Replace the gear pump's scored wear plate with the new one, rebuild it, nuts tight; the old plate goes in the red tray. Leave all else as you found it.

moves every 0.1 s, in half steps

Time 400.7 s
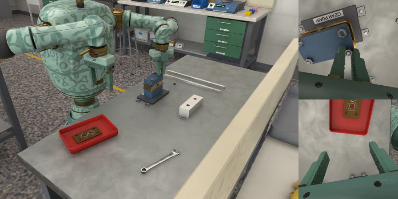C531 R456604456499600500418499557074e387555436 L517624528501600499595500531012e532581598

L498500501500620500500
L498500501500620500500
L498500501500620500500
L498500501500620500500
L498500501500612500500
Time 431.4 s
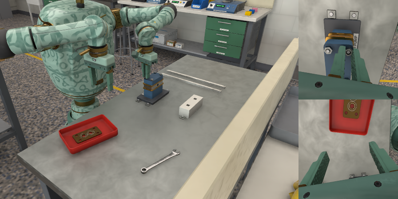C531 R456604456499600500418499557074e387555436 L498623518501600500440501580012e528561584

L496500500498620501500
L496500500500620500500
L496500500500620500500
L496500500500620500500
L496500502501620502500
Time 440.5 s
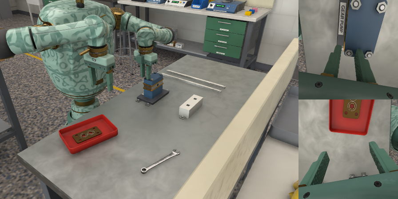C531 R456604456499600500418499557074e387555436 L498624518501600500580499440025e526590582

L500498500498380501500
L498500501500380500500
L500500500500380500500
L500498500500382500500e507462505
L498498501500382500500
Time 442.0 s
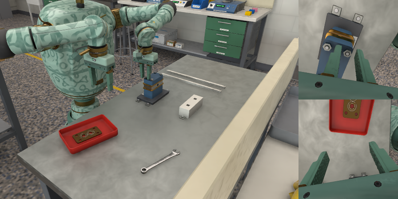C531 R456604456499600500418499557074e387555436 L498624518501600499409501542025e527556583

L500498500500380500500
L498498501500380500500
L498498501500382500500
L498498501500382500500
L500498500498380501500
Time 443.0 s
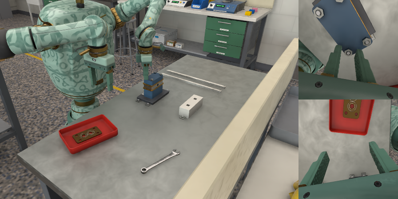C531 R456604456499600500418499557074e387555436 L498624518500600499521499402024e514532578

L500498500500476500500
hold
L499498503500508500500
L499498503500550500500
L499498503500596500500
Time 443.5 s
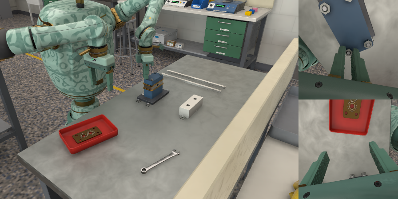C531 R455604455499600500418499557074e387555436 L498624518500600499517499401012e514533579

L498498501500616500500
L498498501500620500500
L498498501500620500500
L498498501501620502500
L497498499501620502500
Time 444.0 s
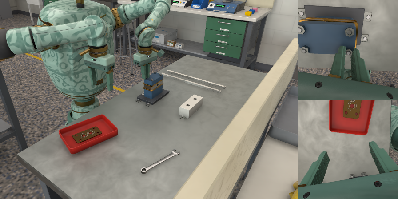C531 R456604456499600500418499557074e387555436 L498624518501600500419501441012e523545582

L497498499498618501500
L497498499498620501500
L497498499498620501500
L497498499500620500500
L497498499500618500500
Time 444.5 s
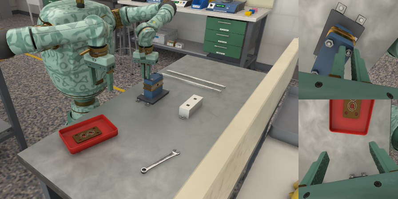C531 R456604456499600500418499557074e387555436 L498624519501600499412501547012e527558584

L497500499500620500500
L496500500501620502500
L496500500501620502500
L496500500498620501500
L496500500498620501500
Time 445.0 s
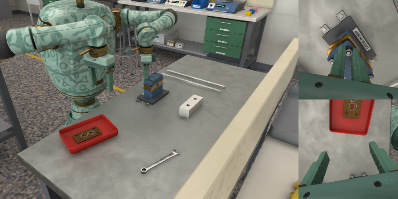C531 R456604456499600500418499557074e387555436 L499624518501600499504501600012e529569584

L496500500500618500500
L496500500500618500500
L496500502500620500500
L496500502500622500500
L496500502502620499500
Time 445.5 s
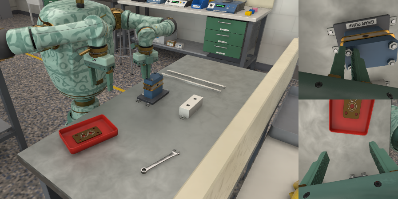C531 R456604455499600500418499557074e387555436 L498624518501600499592500540012e529580584

L496500502502620499500e492546493
L497500504501620502500
L497500504501620502500
L497500504500620500500
L497500504500620500500e485544490
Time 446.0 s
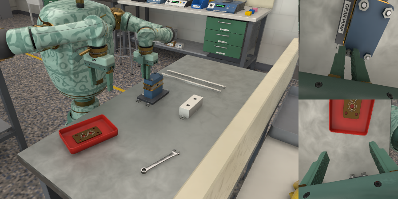C531 R455604455499600500418499557074e387555436 L498624518501600499576499434012e526591582

L499500503500610500500
L499500503500570500500
hold
L496500502503506501500
hold
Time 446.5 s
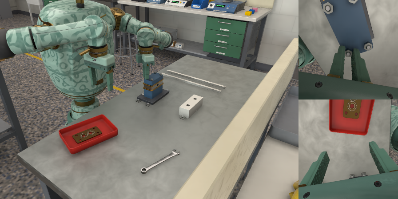C531 R456604456499600500418499557074e387555436 L498624518501600499532499405014e524596581

hold
L496500502500500500512
hold
hold
hold
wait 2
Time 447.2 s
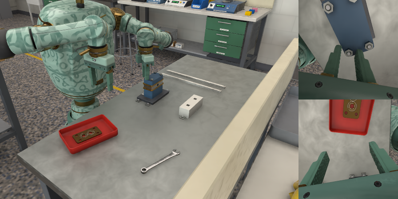C531 R456604456499600500418499557074e387555436 L498624519500600500532500405026e524596581

L500488500
L503476501500492500509
L520470508500460500500
L539470518500424500500
L558480524500404500500e522462545
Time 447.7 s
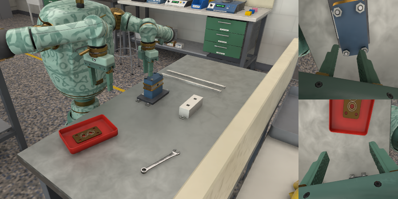C531 R455604456499600500418499557074e387555436 L502619520500600500558500418035e528588584

L569492527500396500500
L571500528499396498500
L573500527499396498500
L573498527498396501500
L571498528498396501500
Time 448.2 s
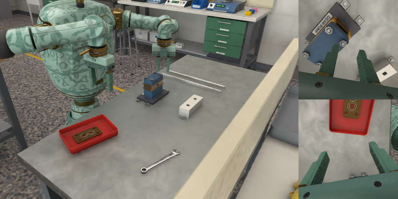C531 R456604456499600500418499557074e387555436 L522618527500600499600500503035e532581598

L571500528500398500500
L571500528500398500500
L571498528499398498500
L571498528502396499500
L573498527500396500500
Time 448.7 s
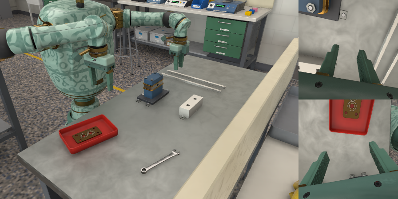C531 R456604456499600500418499557074e387555436 L541618535500600499554501584035e533574607

L573498527499396498500
L571498528500398500500
L571498528500398500500
L571500528502396499500
L571500528502396499500
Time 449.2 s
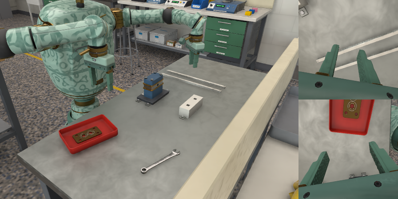C531 R456604456499600500418499557074e387555436 L561618542500600499461501592035e533570609

L571498528499398498500
L569498527499402498500
L558498524500416500500
L542498516500436500500
L523500508501464497500
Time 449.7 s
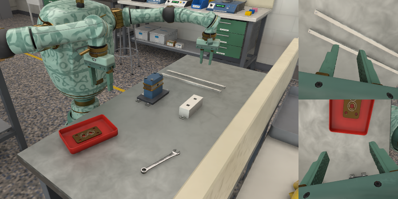C531 R456604456499600500418499557074e387555436 L578618549500600499406501533035e533567606

hold
hold
hold
L500498500 B500500499
B502497493
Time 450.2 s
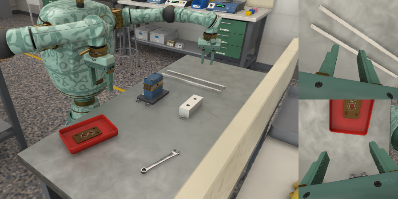C531 R455604456499600500418499557074e387555436 L579618549501600499404502529035e533567606

B505492482
B508486468
B510481455
B513477445
B515473436
